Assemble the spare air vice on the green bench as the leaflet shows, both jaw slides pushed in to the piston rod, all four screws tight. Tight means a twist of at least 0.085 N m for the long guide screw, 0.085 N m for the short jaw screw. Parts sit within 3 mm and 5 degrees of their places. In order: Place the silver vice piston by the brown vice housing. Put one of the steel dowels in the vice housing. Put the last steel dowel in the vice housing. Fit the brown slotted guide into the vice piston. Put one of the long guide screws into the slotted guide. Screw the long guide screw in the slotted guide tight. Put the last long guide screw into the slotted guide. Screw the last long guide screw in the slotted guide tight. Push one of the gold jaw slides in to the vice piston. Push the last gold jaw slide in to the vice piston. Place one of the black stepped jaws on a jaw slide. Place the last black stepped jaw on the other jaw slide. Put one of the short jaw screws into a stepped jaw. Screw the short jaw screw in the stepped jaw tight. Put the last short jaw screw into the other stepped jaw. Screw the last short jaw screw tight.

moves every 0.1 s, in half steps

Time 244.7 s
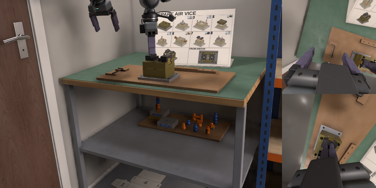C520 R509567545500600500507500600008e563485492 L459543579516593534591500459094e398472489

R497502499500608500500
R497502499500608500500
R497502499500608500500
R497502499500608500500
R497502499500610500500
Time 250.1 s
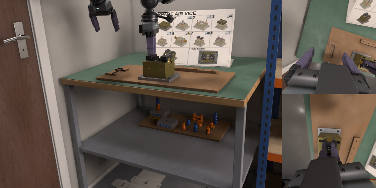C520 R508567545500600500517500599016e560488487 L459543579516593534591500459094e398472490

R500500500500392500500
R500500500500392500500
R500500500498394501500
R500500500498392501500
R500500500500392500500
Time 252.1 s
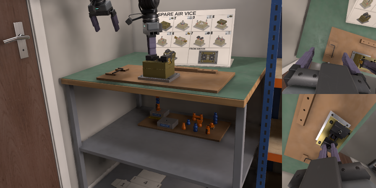C520 R509567544500600500520500402016e568454532 L459543579516593534591500459094e398472489

R498498501498500501484
hold
R501500502
hold
hold
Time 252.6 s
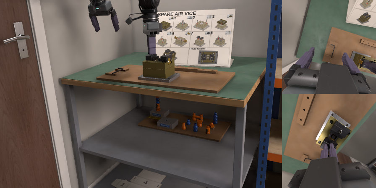C520 R508567545500600499520500402008e568454532 L459543579516593534591500459094e398472489

hold
R500500500502506499500
R500500500502542499500
R500500500500584500500
R500500500500604500500
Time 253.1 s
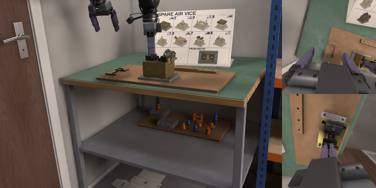C520 R508567545500600500477500403008e569458529 L459543579516593534591500459094e398472489

R500500500500608500500e512544453
R500500500500608500500
R500500500500608500500
R499500498500608500500
R499500498502608499500
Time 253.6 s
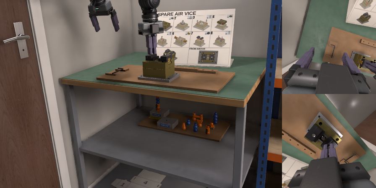C520 R509567545500600500405500470008e571469517 L459543579516593534591500459094e398472489

R499500498500608500500
R499500498500608500500
R499500498500610500500
R497502499500608500500
R497502499500608500500
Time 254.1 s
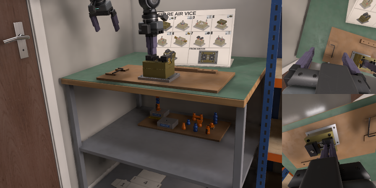C520 R509567545500600500419500559008e569478504 L459543579516593534591500459094e398472489

R497500499500608500500
R497500499500610500500
R497500499500610500500
R497500499500608500500
R497500499500608500500
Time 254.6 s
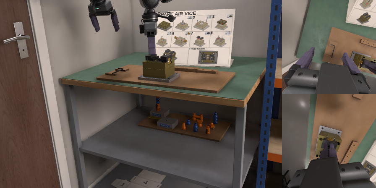C520 R509567545501600500519500598008e562486491 L459543579516593534591500459094e398472489

R496502498500610500500
R496502500500610500500
R496502500501608502500
R496502500501610502500
R497502499500610500500
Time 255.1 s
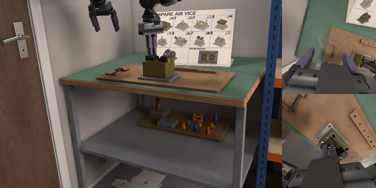C520 R509567545500600500594500534009e553491476 L459543579516593534591500459094e398472489

R497502499500610500500
R497502499500610500500
R498502501502610499500
R498502501502608499500
R498502501502610499500
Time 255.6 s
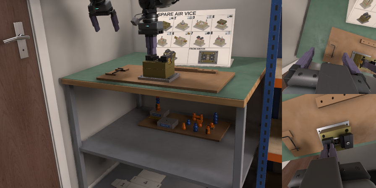C520 R508567544500600499577500436009e546492466 L459543579516593534591500459094e398472489

R499502503502610499500
R501502502502610499500
R500502500502610499500
R500502500502608499500
R500502500499608498500e484500500
